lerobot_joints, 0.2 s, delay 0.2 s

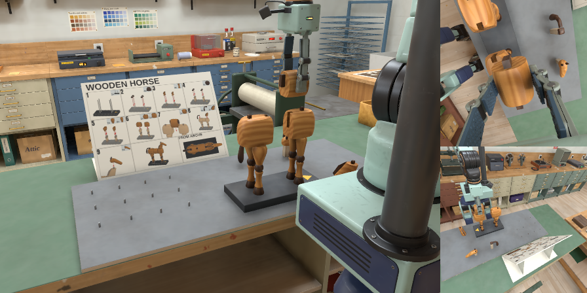R joints 75 15 78 112 -17 65 103, 420 -44 295, 1 0 -100, 100 -5 1, 54. Torso joints 430. Base. Camera -340 495 479, 85 -37 -37, -41 -91 -2
{"j1.pos": 75.2, "j2.pos": 15.2, "j3.pos": 78.2, "j4.pos": 112.3, "j5.pos": -16.7, "j6.pos": 64.9, "j7.pos": 102.8, "grip.pos": 39, "t1.pos": 430.2, "forward.pos": 0.0, "left.pos": 0.0, "turn_left.pos": 0.0}

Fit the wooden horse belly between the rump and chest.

{"j1.pos": 82.8, "j2.pos": 7.3, "j3.pos": 89.7, "j4.pos": 118.9, "j5.pos": -8.4, "j6.pos": 61.4, "j7.pos": 101.3, "grip.pos": 32, "t1.pos": 430.6, "forward.pos": 0.1, "left.pos": 0.0, "turn_left.pos": 0.0}
